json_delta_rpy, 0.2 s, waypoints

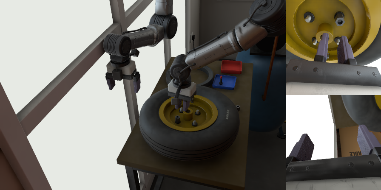R 420 -315 252, 0 0 -100, 0 100 0, 94. L 362 -106 150, 0 0 -100, -19 -98 0, 23. Camera 1198 94 837, -74 -32 -59, -33 94 -10

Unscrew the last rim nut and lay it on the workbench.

{"right": {"position": {"x": -0.3, "y": 0.1, "z": -0.1}}, "left": {"position": {"x": 22.4, "y": -11.2, "z": -2.0}, "rotation": {"roll": 0.0, "pitch": 0.0, "yaw": -16.0}}}
